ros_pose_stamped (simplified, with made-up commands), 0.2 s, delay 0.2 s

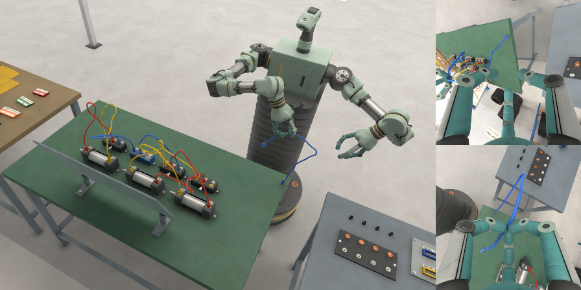R 458 103 350, 5 52 -85, 100 -8 1, 2, tips 0 -12 132, 7 5 132, -5 4 132. L 429 332 329, 19 -51 -84, -29 79 -55, 40, tips 0 28 147, 25 -14 147, -24 -14 147. Base. Camera 1463 197 1234, -65 -27 -71, -44 90 6
right_pose: {position: {x: 0.4577, y: 0.1029, z: 0.3500}, orientation: {x: -0.706, y: -0.654, z: -0.201, w: 0.182}}
right_gripper: {position: 0.0019}
right_thumb: {thumb_x: 0.0000, thumb_y: -0.0122, thumb_z: 0.1324}
right_index: {index_x: 0.0069, index_y: 0.0047, index_z: 0.1324}
right_middle: {middle_x: -0.0048, middle_y: 0.0040, middle_z: 0.1317}
left_pose: {position: {x: 0.4286, y: 0.3317, z: 0.3294}, orientation: {x: -0.166, y: 0.944, z: -0.281, w: 0.050}}
left_gripper: {position: 0.0405}
left_thumb: {thumb_x: 0.0000, thumb_y: 0.0282, thumb_z: 0.1465}
left_index: {index_x: 0.0245, index_y: -0.0144, index_z: 0.1469}
left_middle: {middle_x: -0.0244, middle_y: -0.0140, middle_z: 0.1469}
base: {forward: 0.0000, left: 0.0000, turn_left: 0.000}

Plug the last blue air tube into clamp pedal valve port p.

right_pose: {position: {x: 0.4633, y: 0.1762, z: 0.4121}, orientation: {x: -0.683, y: -0.628, z: -0.275, w: 0.252}}
right_gripper: {position: 0.0000}
right_thumb: {thumb_x: 0.0000, thumb_y: -0.0083, thumb_z: 0.1297}
right_index: {index_x: 0.0021, index_y: 0.0014, index_z: 0.1287}
right_middle: {middle_x: -0.0019, middle_y: 0.0012, middle_z: 0.1288}
left_pose: {position: {x: 0.4285, y: 0.3321, z: 0.3294}, orientation: {x: -0.166, y: 0.944, z: -0.281, w: 0.050}}
left_gripper: {position: 0.0401}
left_thumb: {thumb_x: 0.0000, thumb_y: 0.0287, thumb_z: 0.1467}
left_index: {index_x: 0.0249, index_y: -0.0145, index_z: 0.1472}
left_middle: {middle_x: -0.0252, middle_y: -0.0147, middle_z: 0.1463}
base: {forward: 0.0000, left: 0.0002, turn_left: 0.000}
